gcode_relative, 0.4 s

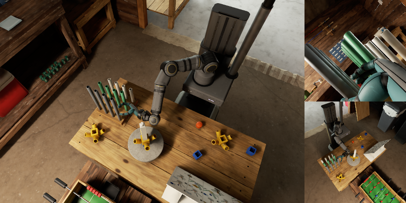R 556 -344 879, 71 -70 7, -71 -71 0, 40, tips 13 13 104, 18 66 105, 3 66 105. Base. Camera 918 119 1918, -42 -27 -87, -49 87 -3

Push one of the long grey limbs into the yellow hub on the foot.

G91 G1 X7.5 Y-7.7 Z0.6 A0.0 B0.0 C0.0 S33.6
M100 (thumb) 0.7 2.8 0.1
M100 (index) 0.0 -2.7 0.0
M100 (middle) 0.0 -1.3 0.0
